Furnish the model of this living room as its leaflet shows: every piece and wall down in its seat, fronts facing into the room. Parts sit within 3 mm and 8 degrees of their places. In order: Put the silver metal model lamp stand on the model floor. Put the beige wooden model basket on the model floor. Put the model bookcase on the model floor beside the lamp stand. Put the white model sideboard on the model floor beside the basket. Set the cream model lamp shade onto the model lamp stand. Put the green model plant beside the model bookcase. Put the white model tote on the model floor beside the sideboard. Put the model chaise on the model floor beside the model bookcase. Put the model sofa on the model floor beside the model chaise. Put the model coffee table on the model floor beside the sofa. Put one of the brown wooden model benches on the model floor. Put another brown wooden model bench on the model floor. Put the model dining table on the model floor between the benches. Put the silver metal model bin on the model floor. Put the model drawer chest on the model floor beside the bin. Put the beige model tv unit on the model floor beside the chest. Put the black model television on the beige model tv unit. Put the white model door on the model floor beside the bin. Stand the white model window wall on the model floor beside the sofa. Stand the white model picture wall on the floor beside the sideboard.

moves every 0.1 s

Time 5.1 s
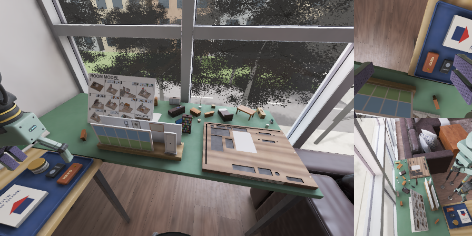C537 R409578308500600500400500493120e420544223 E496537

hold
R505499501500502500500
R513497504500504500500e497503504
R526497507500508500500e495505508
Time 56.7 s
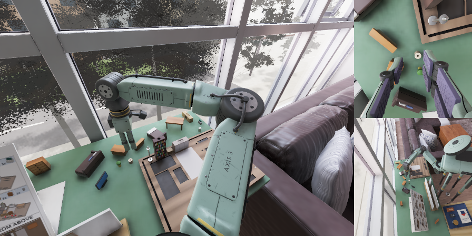C537 R450603347500600501525501403034e538547323 E496537

R486533485499502501500e494511508
R494533493e498513506
R498527497
R500520499
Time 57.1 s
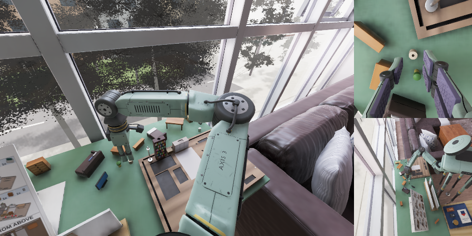C537 R447616344500600500524500403034e536551326 E496537

R500515500
R500508500
hold
hold
hold
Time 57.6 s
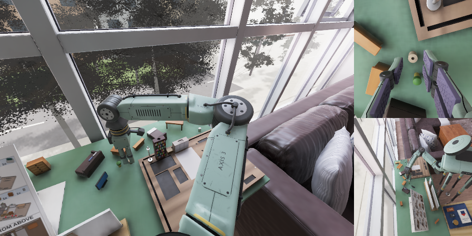C537 R447619344499600500524500403034e536554327 E496537

R500505500
R500510500
R500514500
R501514501
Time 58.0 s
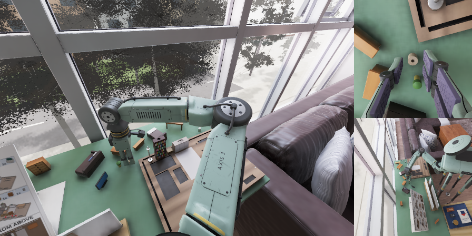C537 R447622344500600500524500403034e536555327 E496537

R500511501
R500508500
R500504500
hold
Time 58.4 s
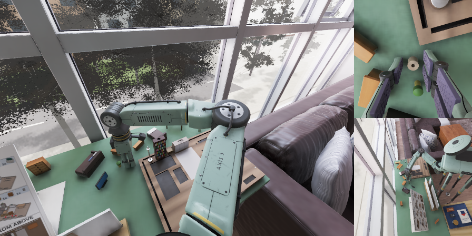C537 R447626344500600500524500403034e536557328 E496537

R500500500
R500500500500500499466
Re499496499
R500500500500500500500
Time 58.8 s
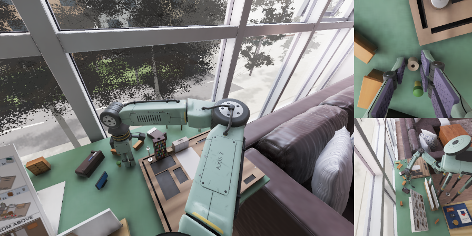C537 R447625344500600500524500403023e536556328 E496537

hold
hold
hold
hold
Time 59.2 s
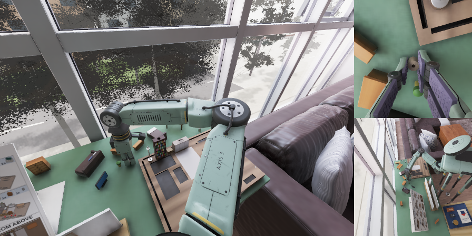C537 R447625344500600500524500403015e536556328 E496537

hold
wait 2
R500491500
R501481498
R507473487
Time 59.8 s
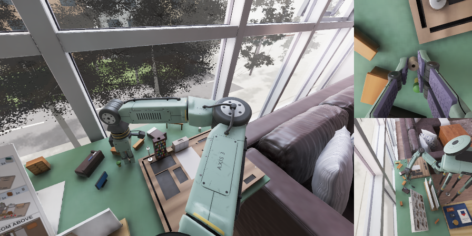C537 R448621344500600500524500403015e536555327 E496537

R513471475500501500500e516481486
R522465467500503500500e524485481
R529458466500504500500e529495480
R533455478499504500500
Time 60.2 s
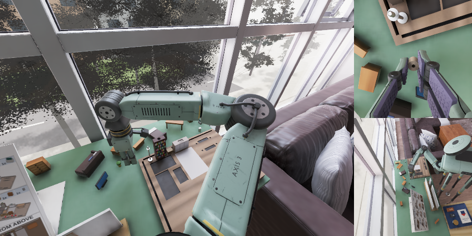C537 R456607332499600502520502402015e546550320 E496537

R533456496498503499500
R528464515498502499500
R522476527499502499500
R516490530e503499497
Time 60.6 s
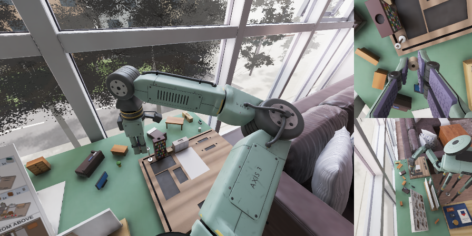C537 R467592336499600500517500401015e553549314 E496537

R511500525
R506507515
R502511506
R500509501
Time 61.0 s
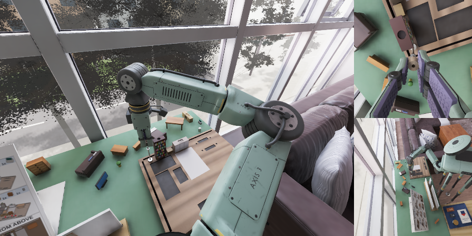C537 R470594343500600500516500401015e554550314 E496537

R500505500
hold
hold
hold
R500501500
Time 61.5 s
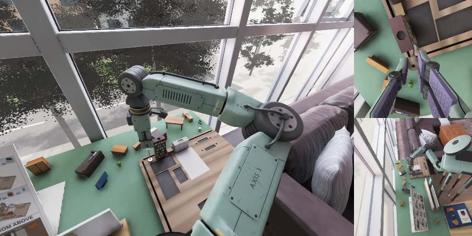C537 R470595343500600500516500401015e554551314 E496537

R500503500
R499504500
R499505499
R500505499
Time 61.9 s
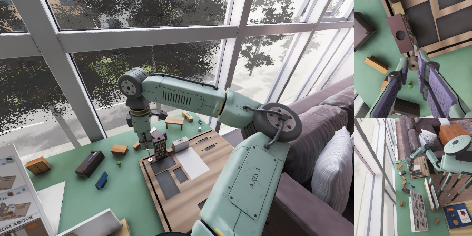C537 R470597343500600500516500401015e554552314 E496537

R500505500
R500505501
R500506500
R500505500
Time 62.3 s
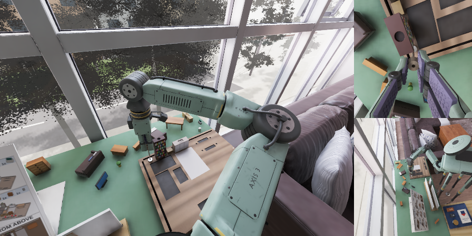C537 R470599343500600500516500401015e555553314 E496537

R500503500
hold
hold
R500500500500500500510
R500500500500500500508
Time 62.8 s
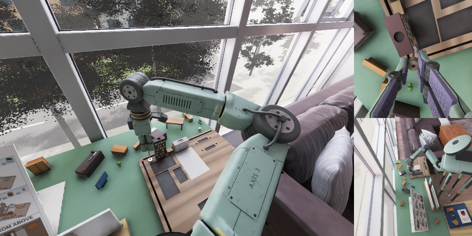C537 R470600343500600500516500401015e555553314 E496537

hold
hold
hold
hold
R500492500
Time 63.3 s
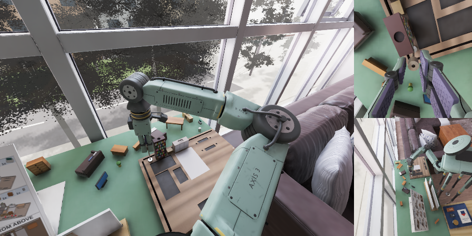C537 R470600343500600500516500401024e555553314 E496537

R498484500e498490498
R488480499500499500500e489486503
R476482498500498500511e478486511
R460497497500497500500e468491520
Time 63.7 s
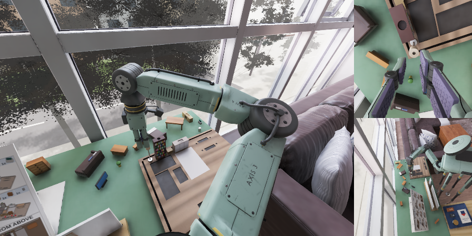C537 R465593342500600500518500402025e550548316 E496537

R450512495500497500500e461497525
R446523494500497500500e457501526
R452525495500497500500e460504522
R461526496
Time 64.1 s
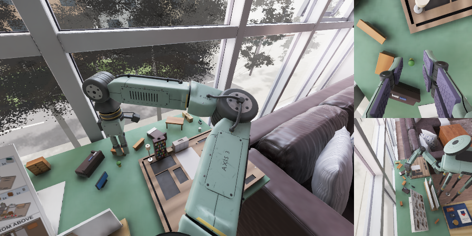C537 R445600340501600500522499402034e533548326 E496537

R470527497501498501500
R481528498
R492526499
R498521500e500509503
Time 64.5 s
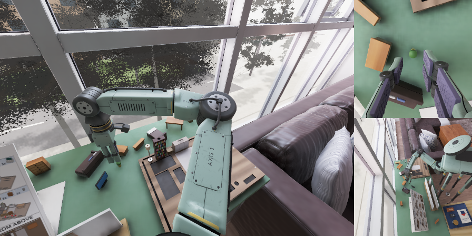C537 R436611339500600500524500403034e526553331 E496537

R500514500e501504501
R500507500
hold
hold
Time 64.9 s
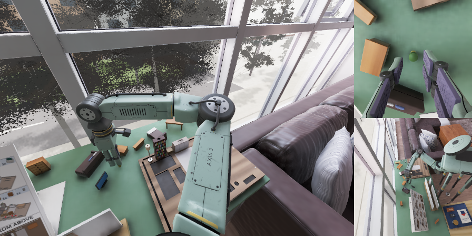C537 R436615339500600500524500403035e526554331 E496537

R501500500
R501501500
R500506500
R499511500
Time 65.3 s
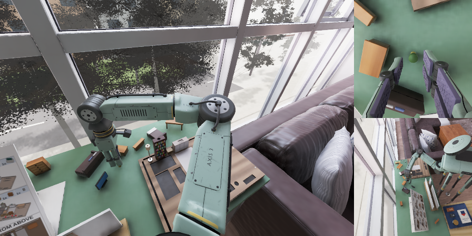C537 R436617339500600500524500403035e526555331 E496537

R500515500
R500516500
R500513500
R500509500
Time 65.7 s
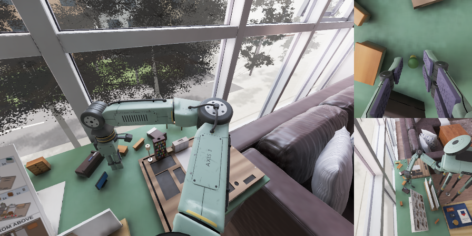C537 R436622339500600500524500403034e526558332 E496537

hold
hold
R500500500
R500500500500500500466
hold
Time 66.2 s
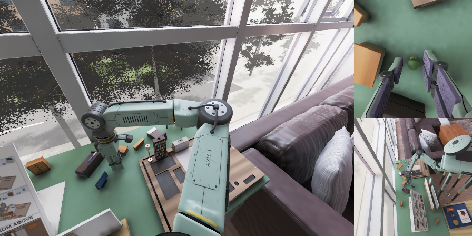C537 R436623339500600500524500403033e526559332 E496537

hold
hold
hold
hold
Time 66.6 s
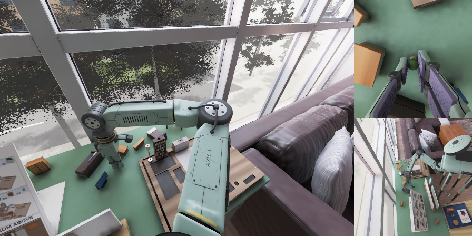C537 R436623339500600500524500403016e526559332 E496537

hold
hold
hold
hold
R500492500e500493498
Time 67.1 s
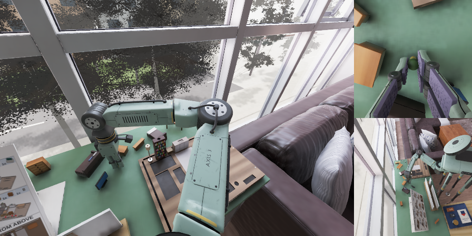C537 R436623339500600500524500403015e526559332 E496537

R502484498e502489496
R512478493e512487492
R524478486499501500500
R537475481
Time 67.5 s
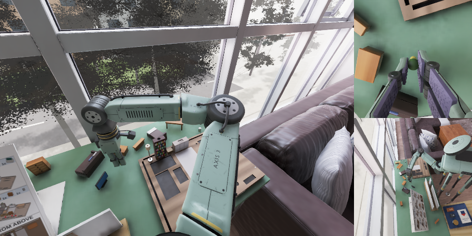C537 R443614335499600500523500403015e532554329 E496537

R545473479499502500500
R550470481500502499500e546489469
R552467485499503499500e546489465
R552464494e542492464
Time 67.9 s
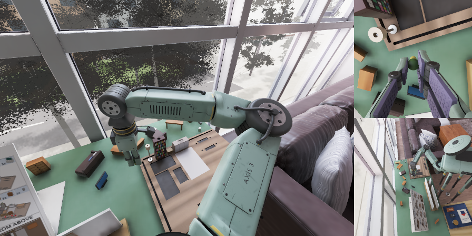C537 R463601328499600501520501402015e550550317 E496537

R550462504499502499500e536496467
R541465518499502499500e523497476
R531469530500502499500
R520477537
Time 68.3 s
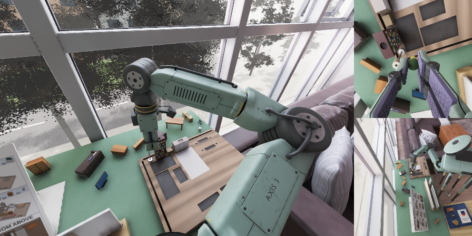C537 R479587337499600500517500402015e561549306 E496537

R513483538500501499500
R507493532e493498507
R503502524e495499505
R501508514
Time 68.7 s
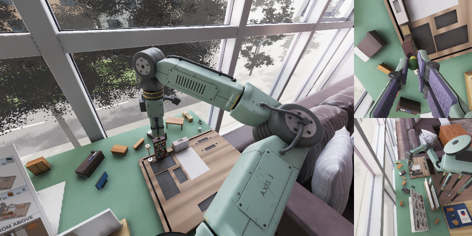C537 R481585348500600500517500401015e559549309 E496537

R500510505
R500508501
R500504500
hold
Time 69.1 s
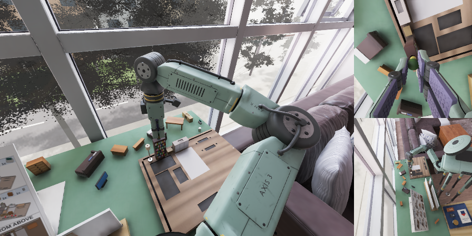C537 R481588349500600500517500401015e559550309 E496537

R500501500
hold
hold
R500501500
R499503500
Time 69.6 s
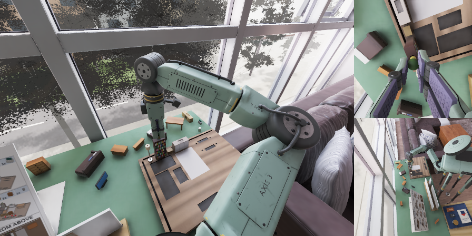C537 R481588349500600500517500401015e559551309 E496537

R499505500
R500505501
R500505500
R500504500
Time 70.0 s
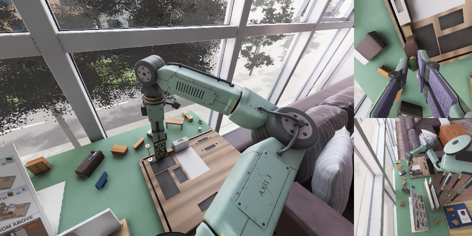C537 R481590349500600500517500401015e559552310 E496537

R500503500
hold
hold
hold
R500500500500500500510
